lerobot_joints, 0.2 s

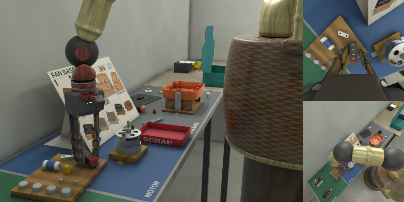R joints -45 52 23 84 0 20 65, 454 420 49, 0 1 -100, -35 -94 -1, 36. Torso joints 413. Base. Camera -88 995 414, 49 -83 -27, -86 -51 0
{"j1.pos": -44.7, "j2.pos": 51.6, "j3.pos": 23.1, "j4.pos": 84.4, "j5.pos": 0.2, "j6.pos": 20.1, "j7.pos": 64.8, "grip.pos": 27, "t1.pos": 413.1, "forward.pos": 0.0, "left.pos": 0.0, "turn_left.pos": 0.0}

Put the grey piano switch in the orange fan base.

{"j1.pos": -44.7, "j2.pos": 51.6, "j3.pos": 23.1, "j4.pos": 84.4, "j5.pos": 0.2, "j6.pos": 20.0, "j7.pos": 64.8, "grip.pos": 13, "t1.pos": 413.2, "forward.pos": 0.0, "left.pos": 0.0, "turn_left.pos": 0.0}
